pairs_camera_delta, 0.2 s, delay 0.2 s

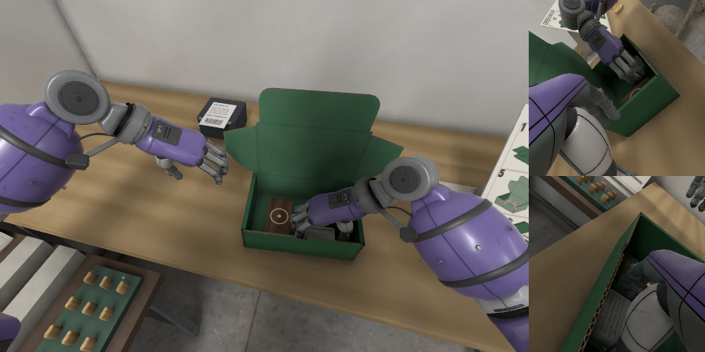R 120 129 525, -1 65 76, -99 -11 8, 76, tips 15 1 124, 21 92 125, 4 92 125, -13 92 121. L -132 0 483, 8 46 89, -99 -4 11, 68, tips 15 -5 124, 21 -88 125, 4 -88 125, -13 -89 121. Base. Camera 506, 0 -65 -76

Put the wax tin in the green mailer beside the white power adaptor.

R: position x=+0 y=-25 z=-30 grip=+1 thumb thumb_x=+0 thumb_y=-1 thumb_z=+0 index index_x=+0 index_y=+0 index_z=+0 middle middle_x=+0 middle_y=+0 middle_z=+0 ring ring_x=+1 ring_y=+1 ring_z=+0 | L: position x=+0 y=+0 z=+0 grip=+1 thumb thumb_x=+0 thumb_y=+0 thumb_z=+0 index index_x=+0 index_y=+0 index_z=+0 middle middle_x=+0 middle_y=-1 middle_z=+0
